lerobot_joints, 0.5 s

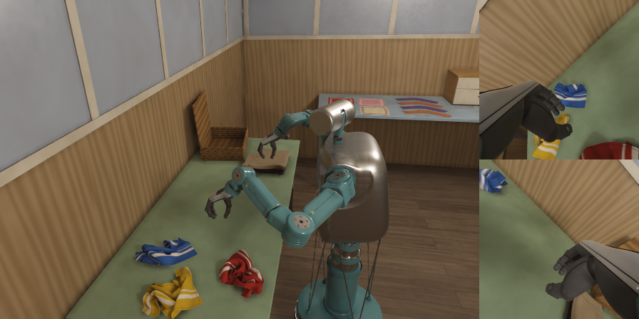R joints 100 70 -71 140 70 -89 68, 427 -253 233, 0 0 -100, 100 0 0, 29, tips 15 25 125, 21 69 125, 4 69 125. L joints 83 64 -54 110 65 -83 40, 544 329 233, 1 0 -100, -100 0 -1, 29, tips 15 -25 124, 21 -69 125, 4 -69 125. Torso joints 254. Base. Camera 206 1470 1040, 19 -88 -43, -98 -20 -3
{"right_j1.pos": 100.3, "right_j2.pos": 70.0, "right_j3.pos": -71.2, "right_j4.pos": 140.0, "right_j5.pos": 70.0, "right_j6.pos": -89.1, "right_j7.pos": 68.0, "right_grip.pos": 31, "right_thumb_x.pos": 15.2, "right_thumb_y.pos": 24.6, "right_thumb_z.pos": 124.7, "right_index_x.pos": 20.7, "right_index_y.pos": 68.7, "right_index_z.pos": 124.9, "right_middle_x.pos": 4.2, "right_middle_y.pos": 69.3, "right_middle_z.pos": 125.2, "left_j1.pos": 82.9, "left_j2.pos": 64.5, "left_j3.pos": -54.1, "left_j4.pos": 110.2, "left_j5.pos": 65.5, "left_j6.pos": -83.3, "left_j7.pos": 39.9, "left_grip.pos": 31, "left_thumb_x.pos": 15.1, "left_thumb_y.pos": -24.6, "left_thumb_z.pos": 124.0, "left_index_x.pos": 21.0, "left_index_y.pos": -68.9, "left_index_z.pos": 125.4, "left_middle_x.pos": 4.3, "left_middle_y.pos": -69.2, "left_middle_z.pos": 125.0, "t1.pos": 254.0, "forward.pos": 0.0, "left.pos": 0.0, "turn_left.pos": 0.0}

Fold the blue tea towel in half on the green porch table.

{"right_j1.pos": 100.4, "right_j2.pos": 69.8, "right_j3.pos": -71.2, "right_j4.pos": 140.0, "right_j5.pos": 70.0, "right_j6.pos": -89.3, "right_j7.pos": 68.2, "right_grip.pos": 31, "right_thumb_x.pos": 15.1, "right_thumb_y.pos": 24.8, "right_thumb_z.pos": 124.8, "right_index_x.pos": 20.6, "right_index_y.pos": 68.1, "right_index_z.pos": 124.9, "right_middle_x.pos": 4.2, "right_middle_y.pos": 69.5, "right_middle_z.pos": 125.3, "left_j1.pos": 82.9, "left_j2.pos": 64.6, "left_j3.pos": -54.0, "left_j4.pos": 110.2, "left_j5.pos": 65.5, "left_j6.pos": -83.2, "left_j7.pos": 39.8, "left_grip.pos": 31, "left_thumb_x.pos": 15.1, "left_thumb_y.pos": -23.8, "left_thumb_z.pos": 124.3, "left_index_x.pos": 21.0, "left_index_y.pos": -68.7, "left_index_z.pos": 125.7, "left_middle_x.pos": 4.3, "left_middle_y.pos": -69.8, "left_middle_z.pos": 125.2, "t1.pos": 254.0, "forward.pos": 15.3, "left.pos": 11.5, "turn_left.pos": 11.4}
